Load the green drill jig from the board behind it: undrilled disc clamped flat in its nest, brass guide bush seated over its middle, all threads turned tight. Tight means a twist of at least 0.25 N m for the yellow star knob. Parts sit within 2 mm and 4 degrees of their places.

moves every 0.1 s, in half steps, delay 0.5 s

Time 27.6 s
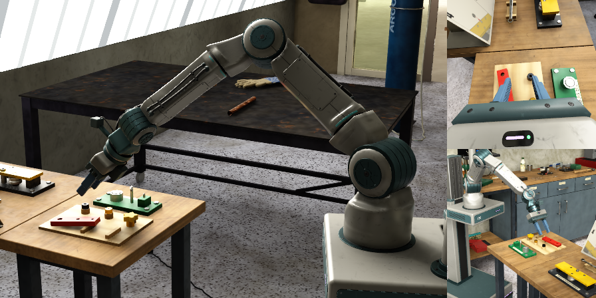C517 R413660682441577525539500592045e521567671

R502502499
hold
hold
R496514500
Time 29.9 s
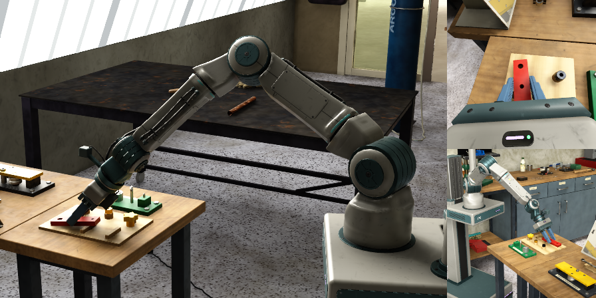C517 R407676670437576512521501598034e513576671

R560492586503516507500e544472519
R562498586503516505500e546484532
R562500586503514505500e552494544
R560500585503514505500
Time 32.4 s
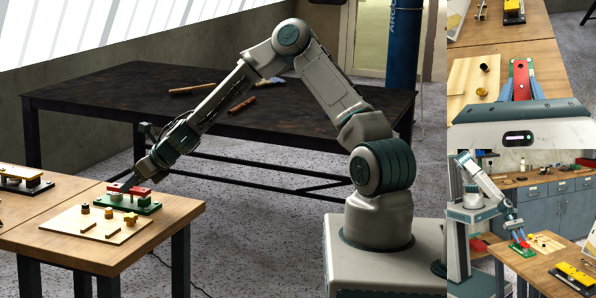C517 R435669708435569531543500590034e539570691

hold
hold
hold
hold
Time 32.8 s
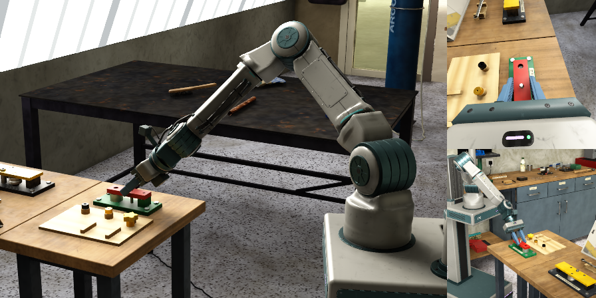C517 R435670708434569531543500591034e539572693

hold
R500482500
R500464496500500500485
R495446480502498499500
R488446459501492497500
R477462431498486496500e483462450
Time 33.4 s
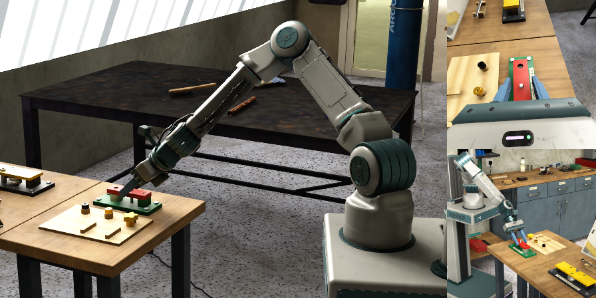C517 R435671708435570531543500591045e539572692

R471486414497482495500e472478455
R469508406498482492500e465494463
R471516414499482494500e464504470
R481526440498488496500e472516491
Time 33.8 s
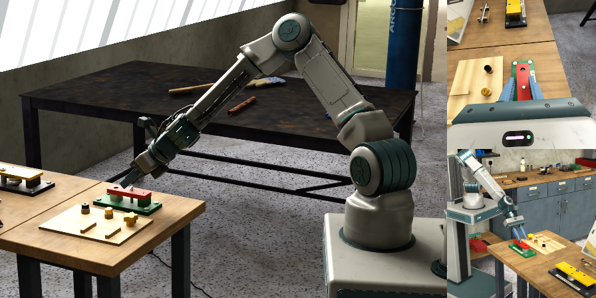C517 R435663705435570530542499591030e539566688

R491532471499494498500e482524509
R497524493
hold
hold
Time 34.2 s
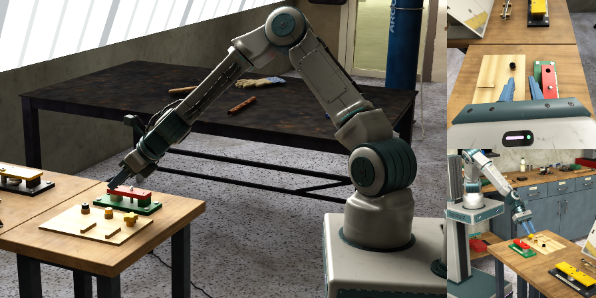C517 R428661689435573522531499595030e534561679

R502500499
hold
hold
R496514500
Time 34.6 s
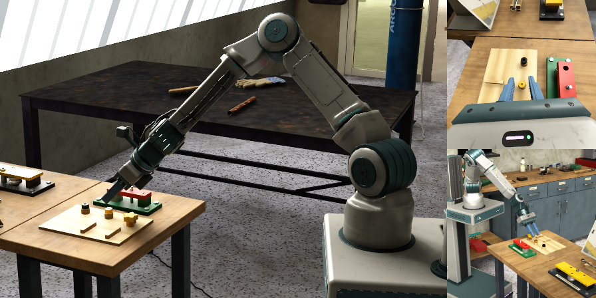C517 R426666683435573519527499596030e530565679

R492530502
R492540502
R496534502
R500520500
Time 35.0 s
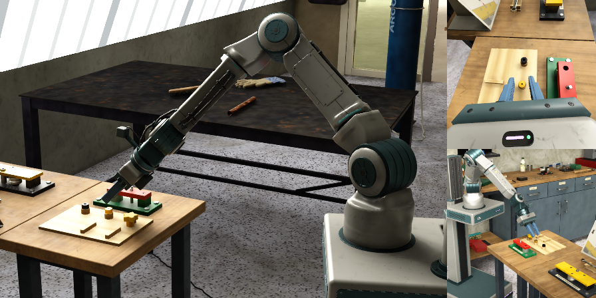C517 R426666683435573519527499596030e530565679

hold
R500500500
R500500500500500500470
hold
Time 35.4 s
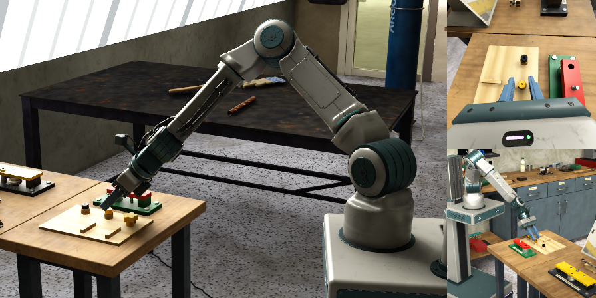C517 R425672683435574518526499596030e528569681

hold
hold
hold
hold
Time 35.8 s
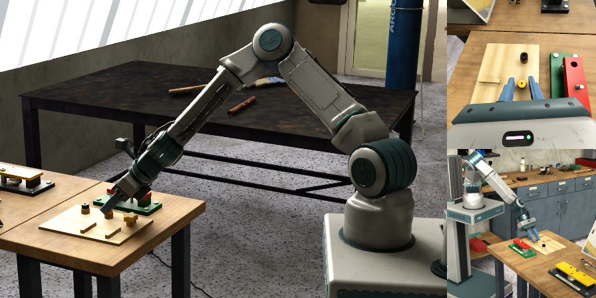C517 R425673683435573519527499596030e527571683

R500480500
R501456502
R501428515500502500500
R502418532500506500500
R498434567500514500500e514454460
R499464596500522500500
R499494615500524500500
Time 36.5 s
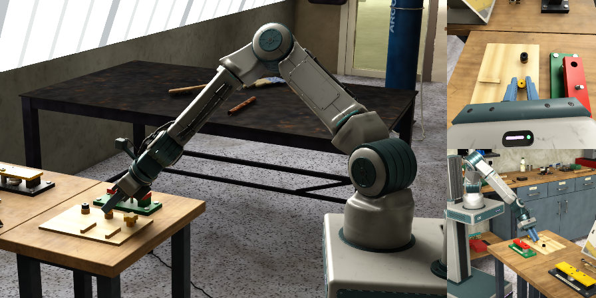C517 R425673683435574518527499596018e528571682

R501510610500522500500
R501524577500516500500
R500534542500510500500
R498526514
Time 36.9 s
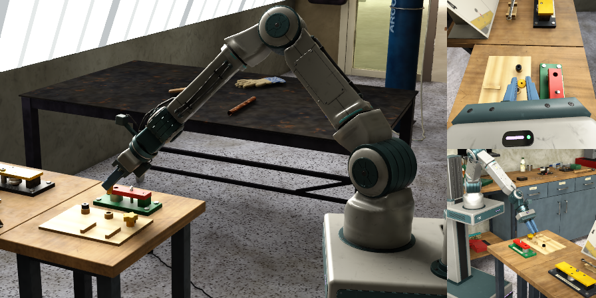C517 R425658690435573521531499595018e531559673

hold
R503498501
hold
hold
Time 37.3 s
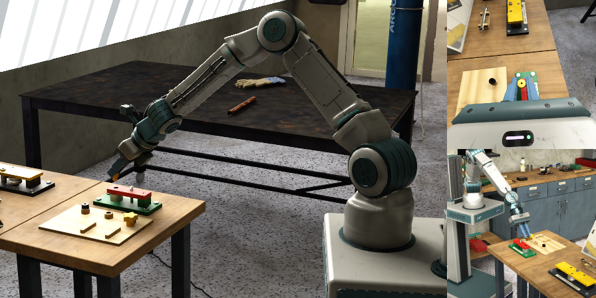C517 R426659709439574530543499590018e530563677

R500506500
R500510500
R500516500
R500516500
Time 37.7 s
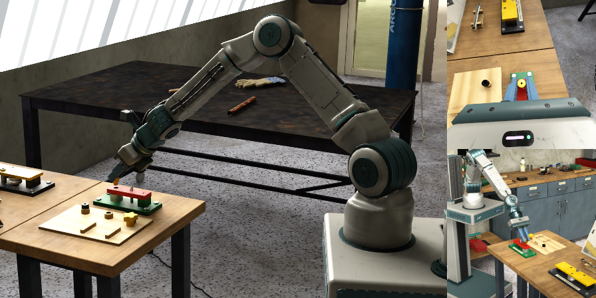C517 R426663712440574531546499589018e528565677

R500518500
R500516500
R500510500
hold
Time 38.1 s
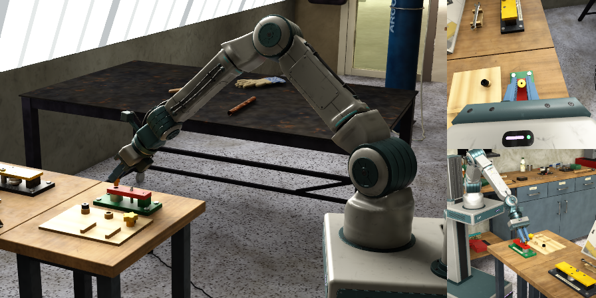C517 R426664712440574531546499589018e528565678

hold
R500502500500500500513
hold
hold
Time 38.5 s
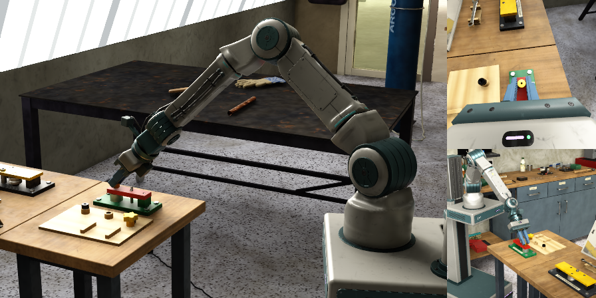C517 R426667712440574531546499589018e527567679

hold
hold
hold
R501478497500502500500
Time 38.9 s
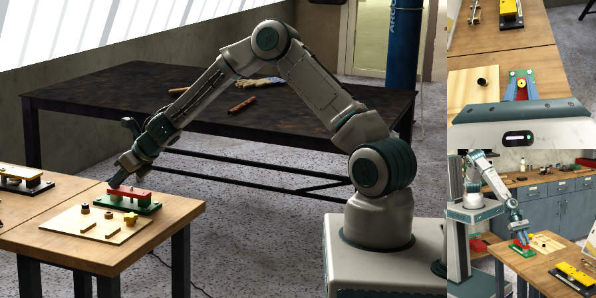C517 R426668712440573531546499589031e527568679

R504460494497506499516
R510456480492514493500
R517474466485522487500
R518490454480528485500
R522500452477530484500
R522502452479530483500
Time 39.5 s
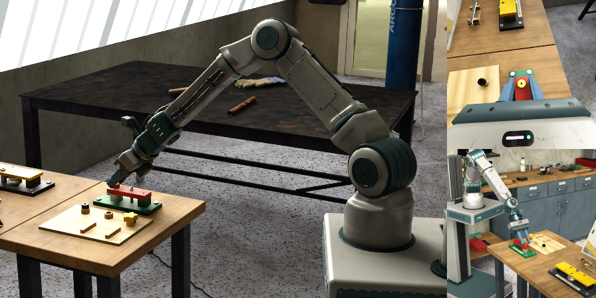C517 R426665712440574532547500588032e527567679

R520502453479530483500
R519502451479532483500
R521502450479532483500
R522504452479530483500
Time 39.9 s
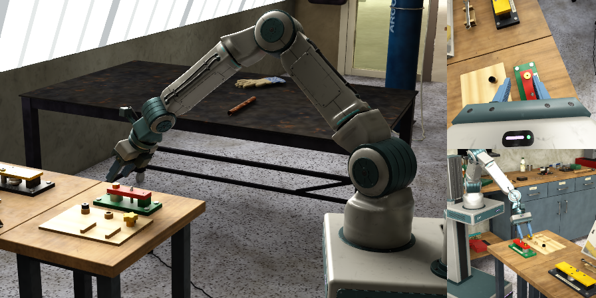C517 R429661705451581532560505580047e529562675

R522502452479530483500
R521502450477532484500
R520502449479532483500
R519502451479530483500
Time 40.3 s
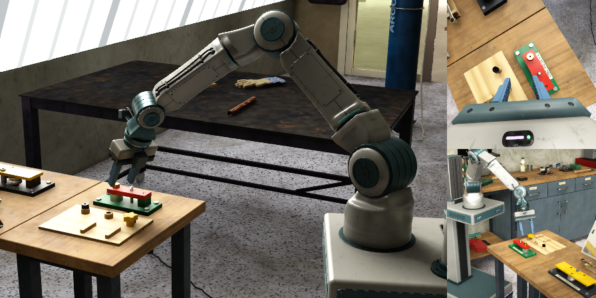C517 R433661695467590528577508564047e528562673

R519504451479530483500
R519506451479530483500
R517514452480528485500
R514526465484522490500
